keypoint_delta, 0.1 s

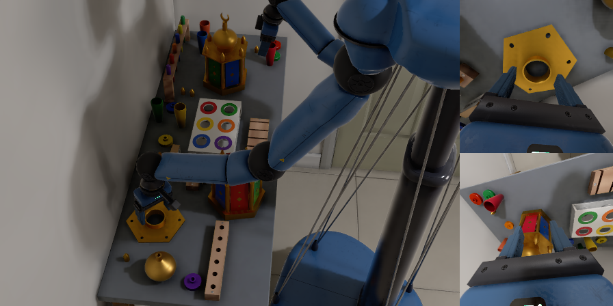R 111 1191 1599, -18 97 17, -14 14 -98, 54. L -222 1359 1028, -6 99 8, -80 0 -60, 78. Base. Camera 1404, 0 73 68, 100 0 0

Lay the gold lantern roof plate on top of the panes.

R500500500 L500503500 B500500500
